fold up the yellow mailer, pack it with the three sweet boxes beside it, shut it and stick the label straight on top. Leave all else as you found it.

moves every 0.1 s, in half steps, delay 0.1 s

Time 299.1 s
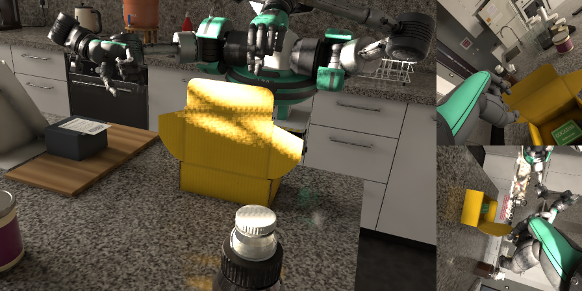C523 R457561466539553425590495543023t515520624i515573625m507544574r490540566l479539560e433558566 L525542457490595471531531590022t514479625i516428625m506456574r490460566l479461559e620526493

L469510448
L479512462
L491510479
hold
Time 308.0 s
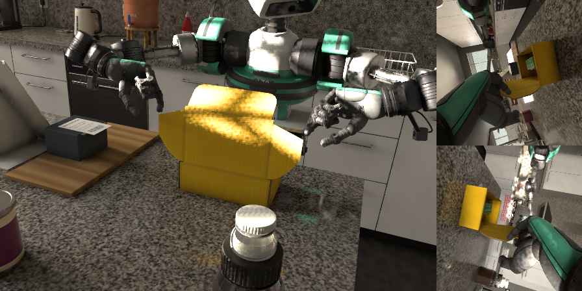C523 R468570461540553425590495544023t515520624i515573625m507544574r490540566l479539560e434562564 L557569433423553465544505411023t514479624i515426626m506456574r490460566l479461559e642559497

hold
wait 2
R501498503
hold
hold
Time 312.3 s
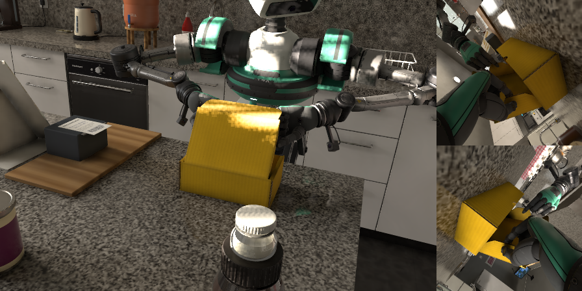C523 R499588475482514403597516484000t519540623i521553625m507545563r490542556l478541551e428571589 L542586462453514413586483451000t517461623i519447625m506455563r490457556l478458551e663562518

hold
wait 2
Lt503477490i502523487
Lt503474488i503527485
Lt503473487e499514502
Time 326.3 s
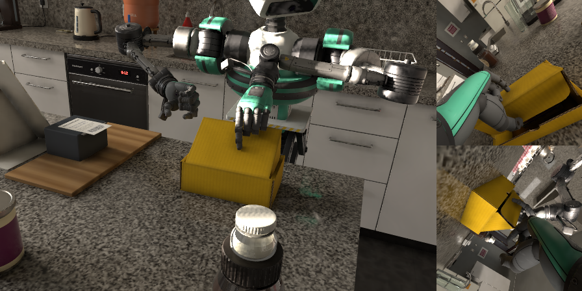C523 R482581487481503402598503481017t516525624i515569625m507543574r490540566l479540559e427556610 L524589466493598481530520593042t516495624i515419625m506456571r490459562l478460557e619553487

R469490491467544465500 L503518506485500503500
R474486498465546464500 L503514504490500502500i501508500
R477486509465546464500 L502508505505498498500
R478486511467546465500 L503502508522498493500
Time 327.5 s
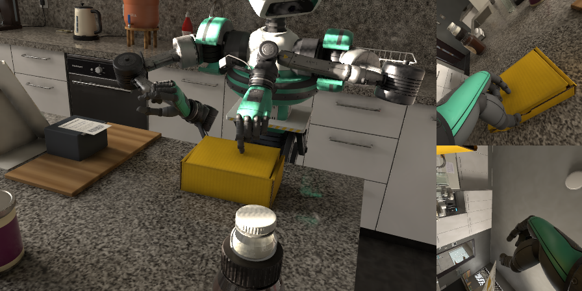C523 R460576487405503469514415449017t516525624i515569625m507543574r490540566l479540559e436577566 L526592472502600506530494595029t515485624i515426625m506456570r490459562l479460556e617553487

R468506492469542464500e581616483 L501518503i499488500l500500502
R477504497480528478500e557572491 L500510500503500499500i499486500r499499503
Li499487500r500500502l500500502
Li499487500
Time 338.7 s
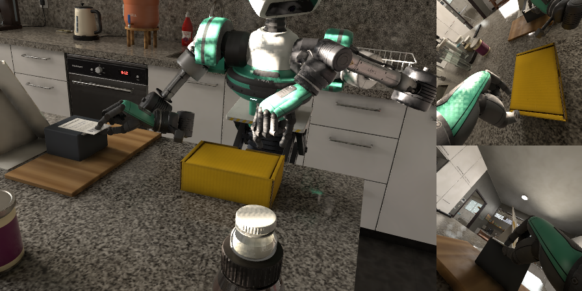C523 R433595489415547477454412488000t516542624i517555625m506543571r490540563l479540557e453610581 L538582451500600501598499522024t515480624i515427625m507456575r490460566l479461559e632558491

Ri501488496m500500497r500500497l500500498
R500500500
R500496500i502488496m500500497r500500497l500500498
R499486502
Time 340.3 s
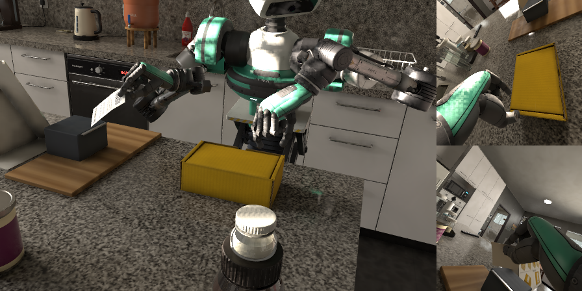C523 R452570486436552443452416476000t515543623i517553625m507545563r490542556l478542551e450607580 L538582451500600501598499522024t515480624i515427625m507456575r490460566l479461559e632557491

R597498460489438483500
R597498456489438483500
R597498460487440482500
R597498469487440482500
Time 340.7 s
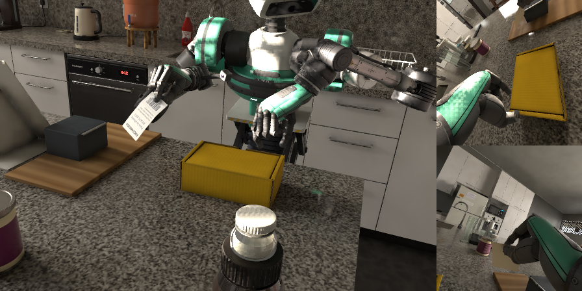C523 R475570478474552419456419462000t515543623i517553625m507545563r490542556l478542551e450608583 L538582451500600501598499522024t515480624i515427625m507456575r490460566l479461559e632558491

R594500479489440483500
R585500492490446484500
R579500500491452486500e482484513
R577502504492462489500e490492502
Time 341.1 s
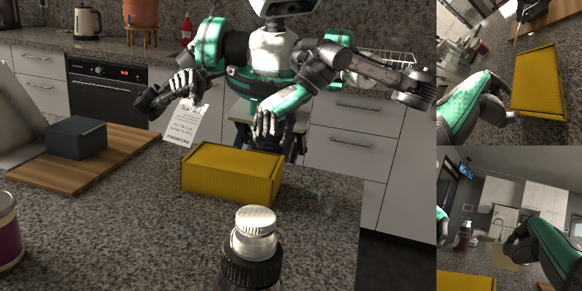C523 R496569474515546412463420452000t515543623i517553625m507545563r490542556l478542551e449608586 L538582451500600501598499522024t515480624i515427625m507456575r490460566l479461559e632558491

R579508505495472493500
R578512498497484496500
R573512490499494497500
R560512488t502507498i502489496r500501499
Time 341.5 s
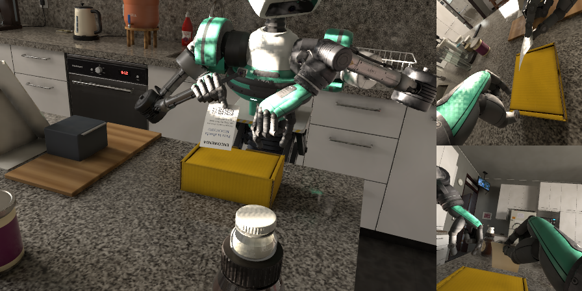C523 R514571474532542415468420449000t515543623i517553625m507545563r490542556l478542551e451609583 L538582451501600501598499522024t515480624i515427625m507456575r490460566l479461559e632558491

R544508489
R522504493
hold
R500500500
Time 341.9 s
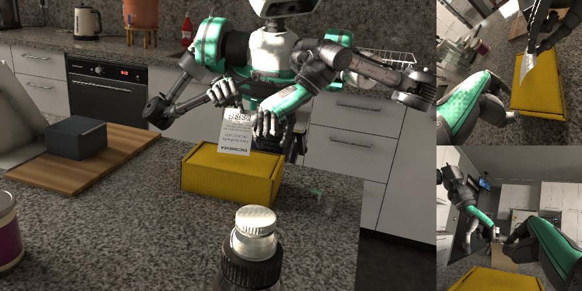C523 R521572473533542415468420449000t516542624i517553625m507545563r490543556l478542551e458613577 L538582451500600501598499522024t515480624i515427625m507456575r490460566l479461559e632558491

hold
R499502502
R489516503500502500500
R482530504
R487538504502502501500e503512533
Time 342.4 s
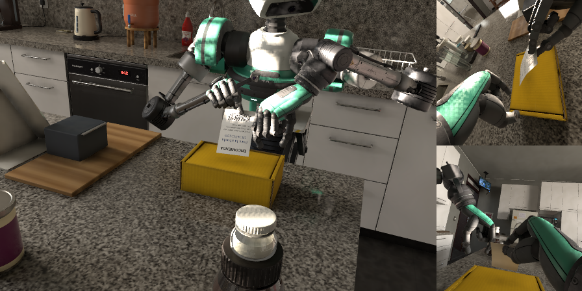C523 R521574473532542415468420449000t516542624i517553625m507545563r490543556l478542551e458613579 L538582451500600501598499522024t515480624i515427625m507456575r490460566l479461559e632558491

R494542503
R497544501
R500544500503500499500 L497502501
R500538500 L475508505
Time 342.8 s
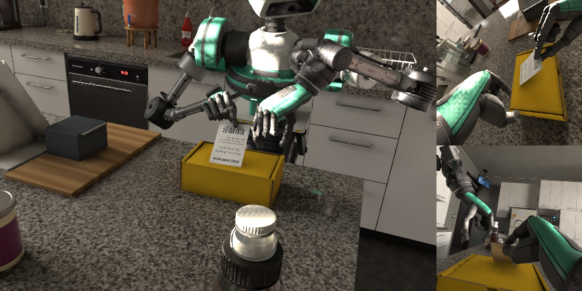C523 R518582473531543415468421448000t516542624i517553625m507545563r490543556l478542551e458616586 L538582451500600501598499522024t515480624i515427625m507456575r490460566l479461559e632558491

R500530500503500499500 L448516509
R500526500 L428524512e450502483
R500524500503500499500 L423528514e447500484
R499514502 L438534511
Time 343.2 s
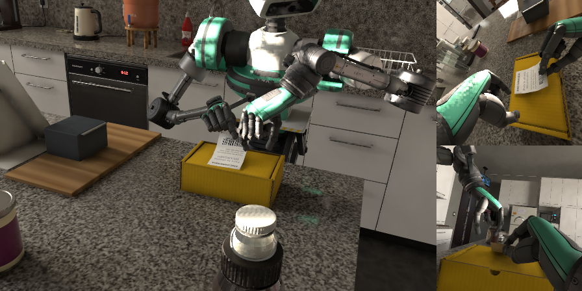C523 R519590473532544416467422447000t516542624i517553625m507545563r490543556l478542551e460617589 L528585452501600501598499522024t515480624i515427625m507456575r490460566l479461559e625558489

L462540507
R500498500 L483540502
L496538500
L499534502
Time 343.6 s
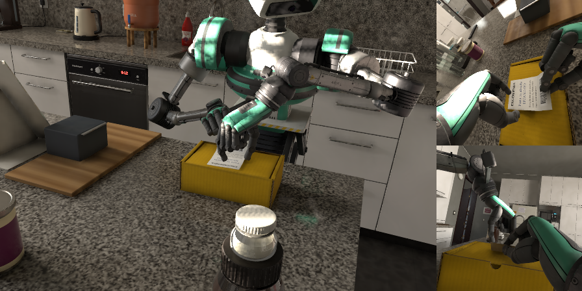C523 R519592473532545416467422446000t516542624i517552625m507545563r490543556l478542551e460617590 L519593454501600501598499522024t515480624i515427625m507456575r490460566l479461559e618561487

Rt502508497 L504532502498502499500
L504534502i500498501
hold
hold
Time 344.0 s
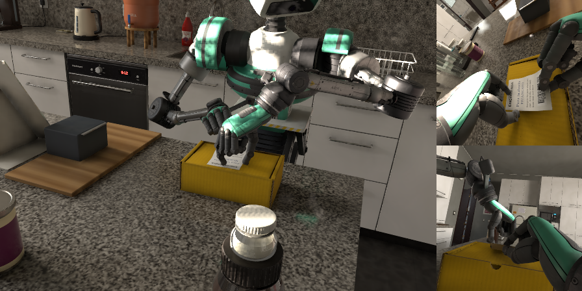C523 R519591474532544416467422446000t516542624i517552625m507545563r490543556l478542551e460617590 L519595454498600499598502521022t515479624i515428624m507456575r490460566l479461559e619562487

Li501498502
hold
Li501497502
R497500494
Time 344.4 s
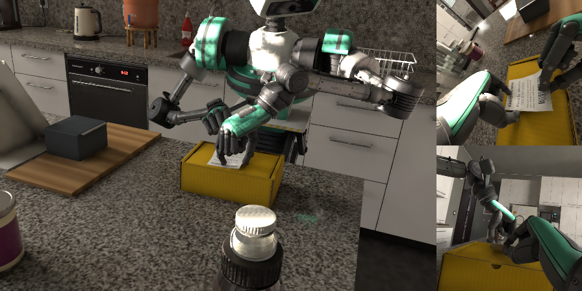C523 R519591474532544416467422446000t516542624i517552625m507545563r490543556l478542551e460617590 L518595454498600499598502521023t515480624i515429625m507456575r490460566l479461559e619562487

Li500495501
R497502494 L503534499504500493500
hold
Li500495501
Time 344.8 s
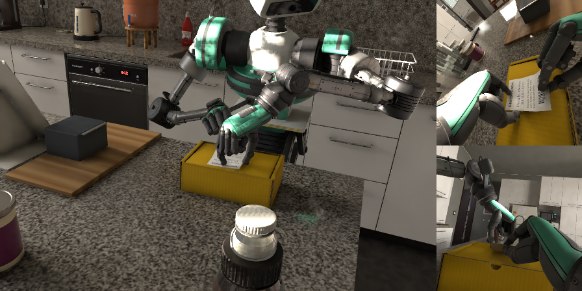C523 R519591474532544416467422446000t516542624i517552625m507545563r490543556l478542551e460617590 L518595454497600499598503522022t515480624i515428625m507456575r490460566l479461559e619562487

Lt499500501i500494502
Rt501505499i500494498
Rt500501500i500499500
Rt500499500i500501500 L503534499t499501500i501493501
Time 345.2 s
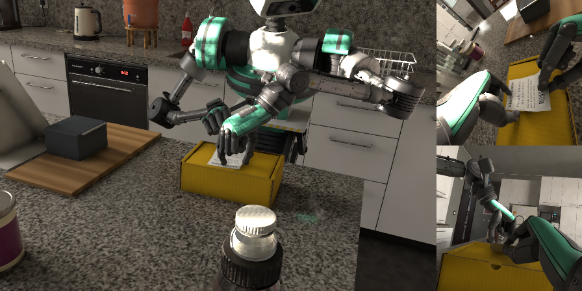C523 R519591474532544416467422446000t516542624i517553625m507545563r490543556l478542551e460617590 L518595454497600499598503522022t515479625i515428626m507456575r490460566l479461559e619562487

Rt500498500i500502500
Rt500498500i500502500
Rt500497500i500503500 Lt499502500i501493501
Rt500490500i499508500m500500502r500499502l500499502 Li501492501
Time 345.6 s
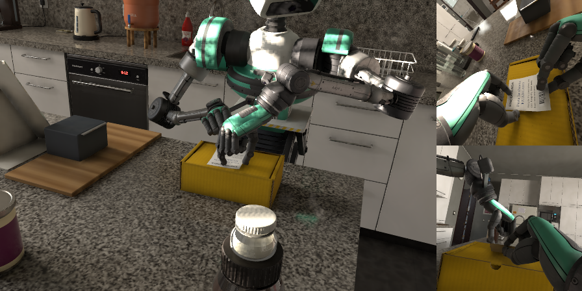C523 R519591473532544416467422446000t516540624i517555625m507545563r490543556l478542551e460617590 L519595454497600499598503522022t515479625i515428626m507456575r490460566l479461559e620562487

Rt500483500i499513500m500499507r500498506l500499503
Rt499482499i498512500m500500506r500499505l501497504
Rt500485499m500500503r500499503l501499505
Rt501490499m500499504r500498504 Lt498503500i500491501
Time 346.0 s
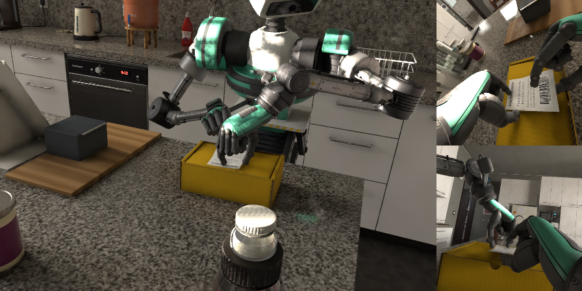C523 R518592473531545416467422446017t514524624i516567625m507544569r490541561l479539555e460617590 L519595454497600499598503522022t516479625i516428625m507456575r490460566l479461559e620562487

Rl500500503
Rt502493501m500499504r500499503 Li499491500
R500504500t501494501r500500502l500500502
Rt502495502m500501502 Li499490501
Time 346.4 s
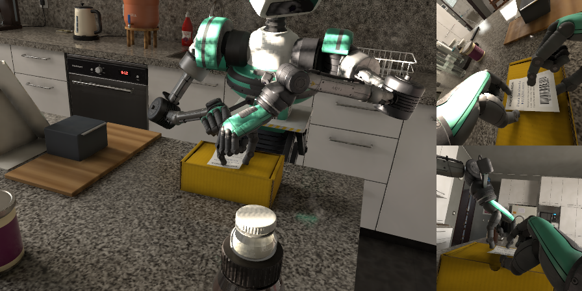C523 R518591473531544416467422447020t515521623i515569625m507543572r490539564l478539558e460617589 L519595454498600499598502522022t515479624i515427625m507456575r490460566l479461559e620562487

R501504498r500501501
R501504498t500497502r500501501
R500504500t500498501
R500504500t499499501 Lt499504500
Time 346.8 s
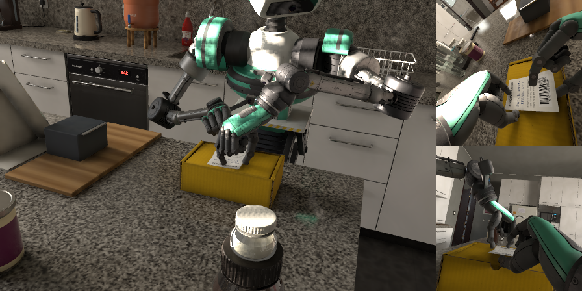C523 R519591474532544416467422446020t516521625i515569625m507544574r490540566l478539560e460617590 L519595454498600499598502522022t515479624i515427625m507456575r490460566l479461559e619562487

R499504502t499499500
R501504503t499499500
R501504503t499499500
R501502503t498499500 Lt499503501i500490502
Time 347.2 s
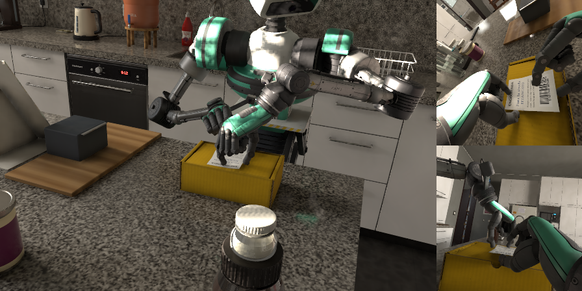C523 R519591475532544416467422446018t516523625i515569625m507544574r490540566l478539560e460617591 L519595454498600499598502522023t515480624i515427625m507456575r490460566l479461559e620562487

R499502502
R499502502t498499500
R501502503
R500502504
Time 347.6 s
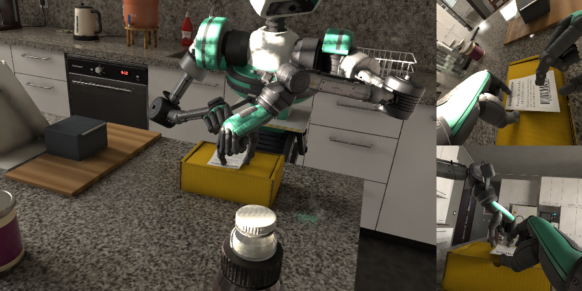C523 R520591477532544416467422446017t515524624i515569625m507544574r490540566l478539560e460617592 L519595454497600499598503522024t515480624i515427625m507456575r490460566l479461559e620562487

R499502506 Li500489501
R501502507
R502502510t500498500
R496494516
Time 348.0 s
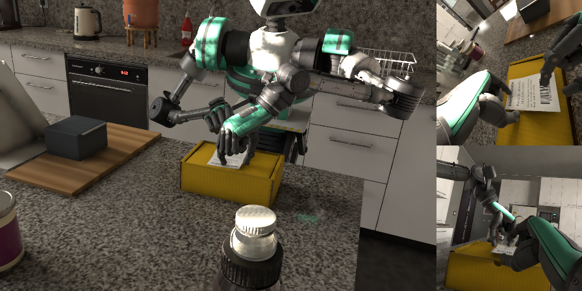C523 R520592478531544416467422447015t514526624i515569625m507544574r490540566l478539560e460617593 L519595454497600500598503522024t515480625i515427625m507456575r490460566l479461559e620562487

R486480527t500495501
R466466530t500497501 Lt499502500
R449458521t501500500e453466521 Li499489501
R429452497t501502500
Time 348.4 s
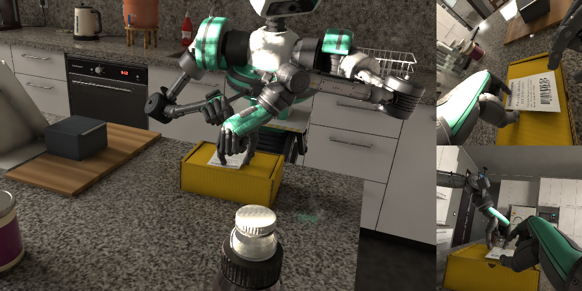C523 R516586484532544416467422447019t514523625i515569625m507544574r490540566l478539560e456615596 L519595454498600499598503522023t515480624i515427625m507456575r490460566l479461559e620562487

R412446461
R406444447
R416450467e421398495
R430460491e421378513
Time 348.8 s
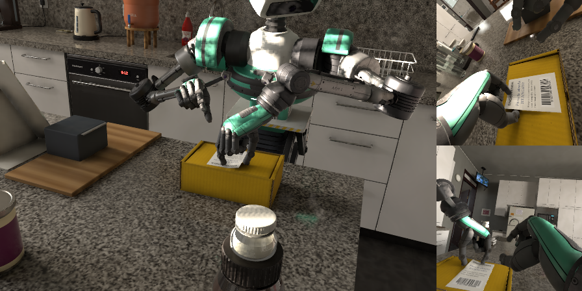C523 R499575478532545416467422446017t515525625i515569625m507544574r490540566l478539560e443603595 L519595454497600499598503522024t514480624i515427625m507456575r490460566l479461559e620563487

R445472501e444396521
R464484499e471436517
R484494496e489472508 Lt500502501
Li500489501
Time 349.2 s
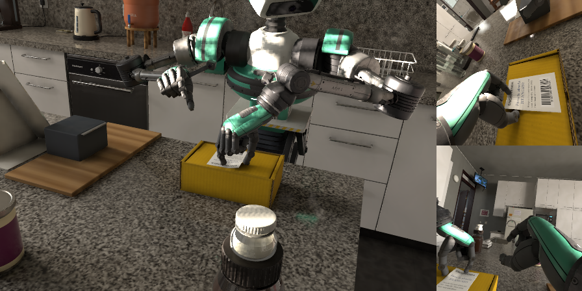C523 R489569479532544416467422446017t515525625i515569625m507544574r490540566l478539560e431582598 L519595454497600499598503522024t514480624i515427625m507456575r490460566l479461559e620563487

Lt501502501
hold
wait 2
R497506494 Lt501503500
hold
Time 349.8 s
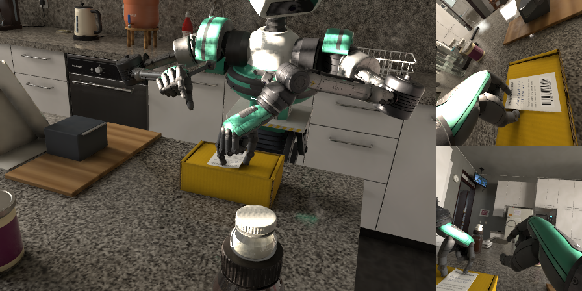C523 R489569479532544416467422446017t515525625i515569625m507544574r490540566l478539560e430581598 L519595454498600499598502522023t515480625i515426626m507456575r490460566l479461559e619562487

hold
hold
L501510498
L498488499504498493500
L494480503502488496500t500499500
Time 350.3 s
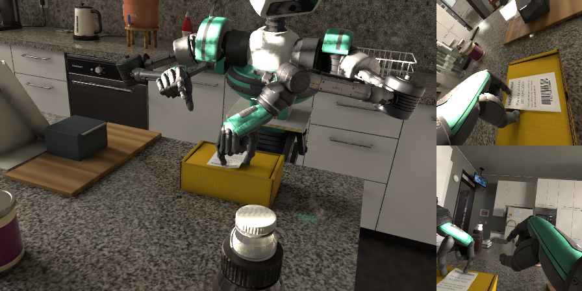C523 R489569478532545416467422446017t515525625i515569625m507544574r490540566l478539560e430581599 L519595454498600500598502522026t515481625i515425626m507456575r490460566l479461559e620562487

L494476511500476500500i500503500
L497484519500468500500i500509499e504480500
L496492521500464500500i500509499e503480499
R500502500 L494498520500464500500i500506499
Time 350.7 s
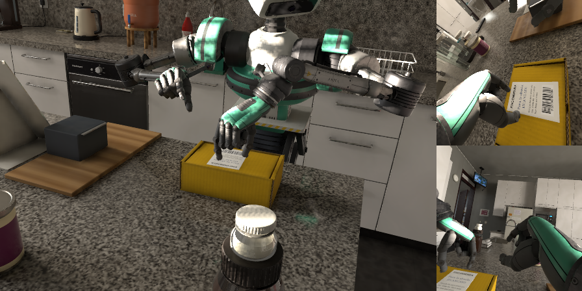C523 R488569478532545416467422446017t515525625i515569625m507544574r490540566l478539560e430581598 L518591456500600501593500536027t515481625i515421626m507456575r490460566l479461559e619559487

L493498519501464498500
L491496518500462500500
L492498520500464500500
L495506518500470500500
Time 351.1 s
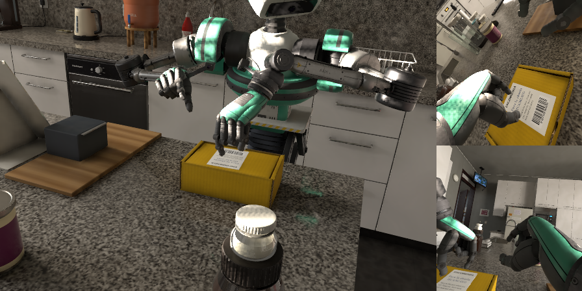C523 R488569478532545416467422446017t515525625i515569625m507544574r490540566l478539560e430581598 L516590460500600501580500561024t515480625i515426625m507456575r490460566l479461559e619557487

L498514512500476500500
L498526508
L499534502501496498500
L500534500
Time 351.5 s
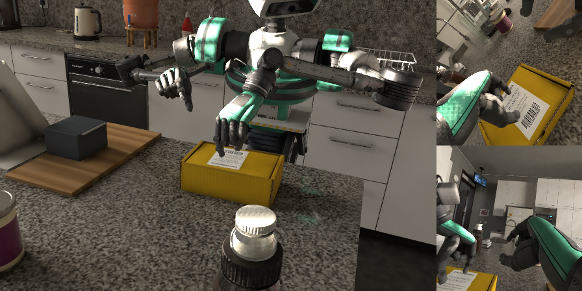C523 R488569478532545416467422446017t515525625i515569625m507544574r490540566l478539560e430581598 L516593463500600500568500574024t515480625i515426625m507456575r490460566l479461559e617557486

L502528501
L504530502
L502526501
L501512498e498494499
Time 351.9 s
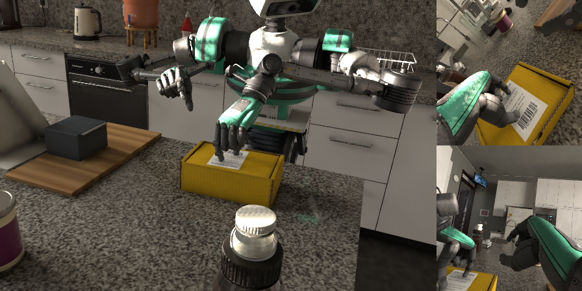C523 R489569478532544416467422446017t515525625i515569625m507544574r490540566l478539560e430581598 L515595463499600499567502574023t515479624i515427625m507456575r490460566l479461559e617559487

L502498501
L503488506i501499501
L505482512
L506484519
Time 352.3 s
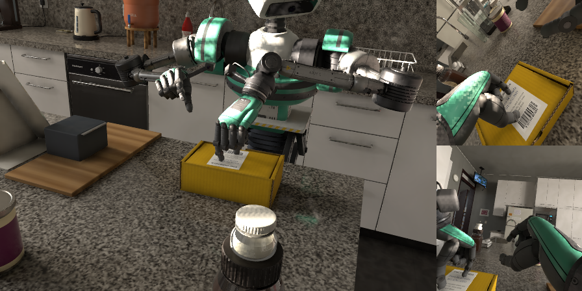C523 R488570478532545416467423446017t515525625i515569625m507544574r490540566l478539560e430581598 L516594463500600501567499574024t515480625i515426625m507456575r490460566l479461559e617557486

L507492522i500501500
L505506516
L503516511
L502522505
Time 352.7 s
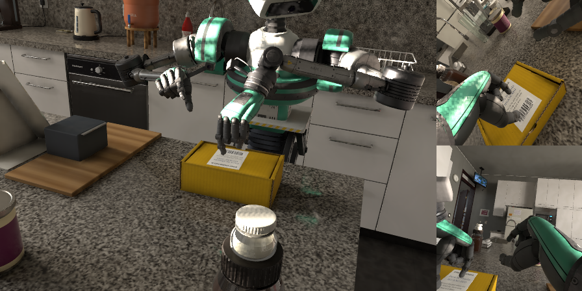C523 R488569478532545416467422446017t515525625i515569625m507544574r490540566l478539560e430581598 L517593467500600501567499574024t515480625i515426626m507456575r490460566l479461559e618556487

L502522501
L502522501
L502528501
hold
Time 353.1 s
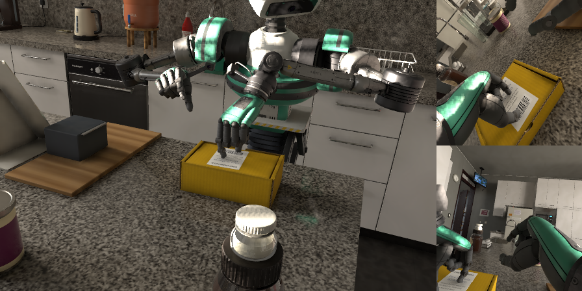C523 R488569478532545416467422446017t515525625i515569625m507544574r490540566l478539560e430581598 L517595468499600500568501574024t515480625i515427625m507456575r490460566l479461559e619558487

hold
Lt500499500
Li500499501
Rt500498500i500502500 L503524499t500502500i500495501
Rt500492500i500508500 L501504498t500509499i500488500
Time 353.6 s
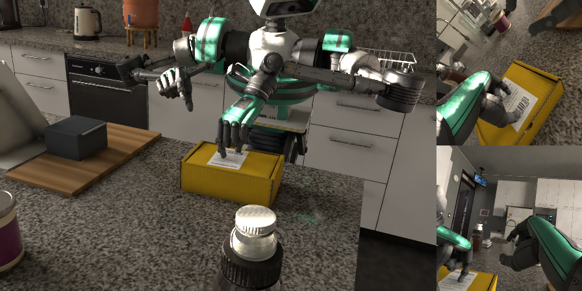C523 R489569478532545416467422446017t515525625i515569625m507544574r490540566l478539560e430581598 L517595468498600499567502574024t515480625i515427625m507456575r490460566l479461559e619558487

Rt500487500i500513500 L504480497t500517499i500480500
Rt500483500i500516500 L512450490501502498500t500518500i500473499e508474502
Rt500482500i500517500 L529430488498506504500t500518500i500481499e528472508
Rt500482500i500518500 L562438480494514508500t500515500i500487499e572484522
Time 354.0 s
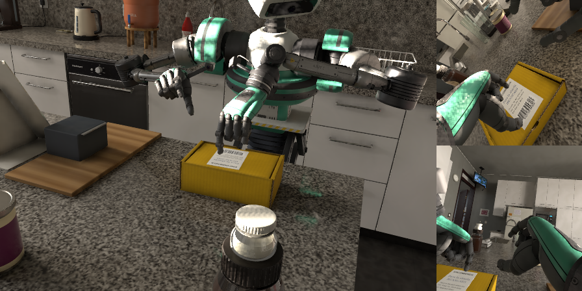C523 R488570477532545416467422446039t515510625i515584626m507544574r490540566l478539560e430581598 L519589466500600500568500573052t515497624i515404625m507456575r490460566l479461559e619556487

Rt500483499i500514500 L593454469492520511500t500512499i500493499
Rt500487498i500512498 L608462462491522513500i500497499
L611464461491522513500t500503499
L608464462491522513500
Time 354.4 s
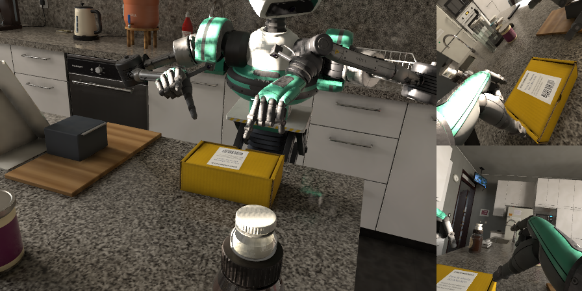C523 R489569478532545416467422446068t515490624i515603625m507544574r490540566l478539560e430581599 L538579460490599494578511562071t515511623i515394624m507456575r490460566l479461559e638555494

L602466465492520511500
L589470468493518510500
L575476474494514508500
L556484479495510506500
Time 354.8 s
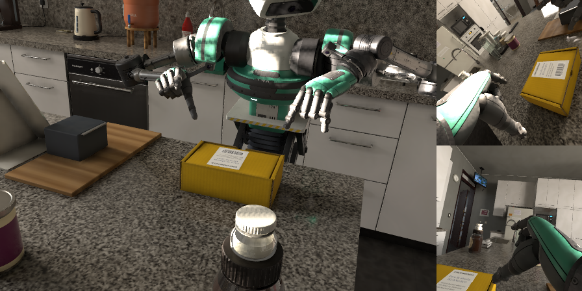C523 R488569478532545416467422446071t515488623i515605624m507544574r490540566l478539560e430581599 L558571452481598490584522549072t515512623i515394623m507456575r490460566l479461559e656556508

L537488485497508505500
L519494494
L505498498500502500500
L500500500
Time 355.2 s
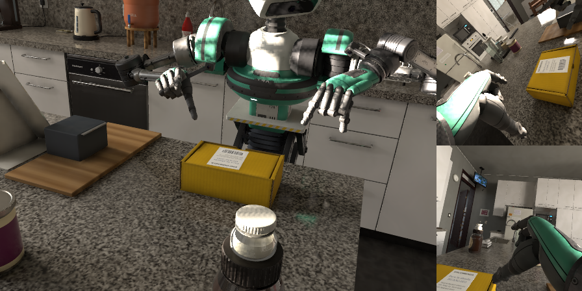C523 R488570478532545416467422446071t515488623i515605624m507544574r490540566l478539560e430581599 L565569450477597489586526545072t515512623i515394623m507456575r490460566l479461559e660556513

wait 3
R501498503
R502496505
hold
hold
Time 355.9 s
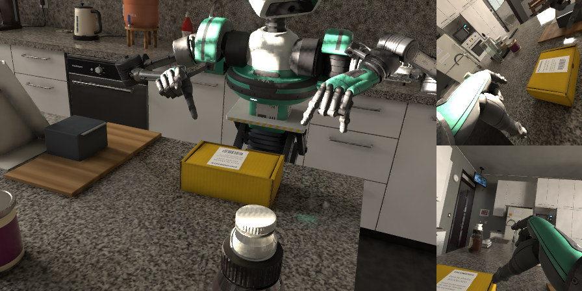C523 R489569478532545416467422446071t515488623i515605624m507544574r490540566l478539560e430581599 L565569450477597489586525545072t515512623i515394623m507456575r490460566l479461559e660556513

R502500501
hold
hold
hold
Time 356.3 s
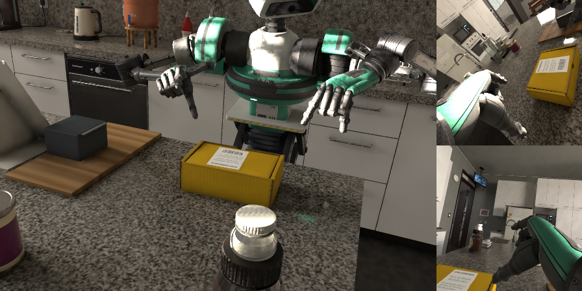C523 R489569478532545416467422446071t515488623i515605624m507544574r490540566l478539560e430581599 L565569450477597489586525545072t515512623i515394623m507456575r490460566l479461559e660556513

hold
hold
hold
hold
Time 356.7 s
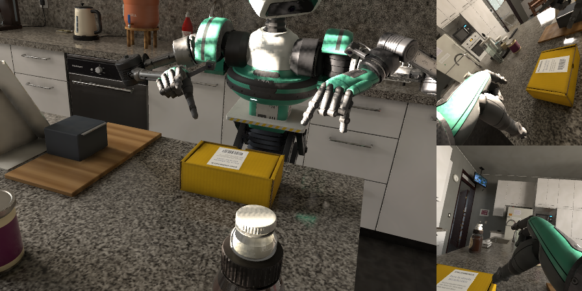C523 R489569478532545416467422446071t515488623i515605624m507544574r490540566l478539560e430581599 L565569450477597489586525545072t515512623i515394623m507456575r490460566l479461559e660556513

done
